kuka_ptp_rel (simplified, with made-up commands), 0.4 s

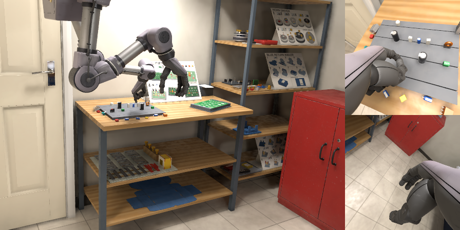R joints -15 3 140 0 -100 0, 313 -288 283, -21 -5 -98, 98 0 -21, 60, tips 15 9 125, 24 84 126, 5 84 125, -14 85 122, -36 84 110. L joints 13 -6 70 -28 -84 142, 486 303 99, 44 -8 -89, 59 -73 35, 0, tips 33 -79 94, 26 -110 121, 5 -40 64, -11 -37 59, -27 -36 54. Torso joints 659. Base. Camera -358 -1441 564, 49 83 -27, 87 -50 6

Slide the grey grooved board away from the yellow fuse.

R: PTP_REL {A1 0.01, A2 -0.06, A3 -0.02, A4 -0.04, A5 0.01, A6 -0.04}
R: GRIP(60.2)
L: PTP_REL {A1 5.15, A2 -1.52, A3 -6.07, A4 10.45, A5 -5.48, A6 2.09}
